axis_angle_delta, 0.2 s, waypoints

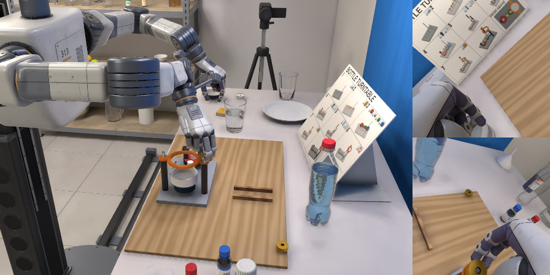R 492 -70 145, 3 3 -100, 57 -82 -1, 19, tips 15 30 124, 24 64 125, 6 63 125, -10 43 56, -22 42 51. L 470 309 152, 0 0 -100, -99 14 0, 14, tips 15 -26 124, 15 -68 126, 6 -43 74, -9 -40 66, -21 -39 59. Camera 632 -1004 689, -13 88 -46, 99 14 0

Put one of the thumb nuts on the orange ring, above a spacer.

right position: 0.1 -0.1 -0.1; rotation: -0.01 -0.04 -1.00 9.3; gripper: 0.5; thumb: 0.3 2.3 -0.8; index: -0.3 -1.5 -0.5; middle: -0.1 -1.0 -0.4; ring: 0.0 0.0 0.0; little: 0.1 -0.1 0.1
left position: 0.1 0.0 0.0; rotation: -0.23 -0.02 -0.97 0.7; gripper: 1.4; thumb: 0.0 -0.1 0.0; index: 0.1 0.1 0.0; middle: 0.0 0.0 -0.1; ring: 0.0 0.0 -0.1; little: 0.1 0.0 -0.1
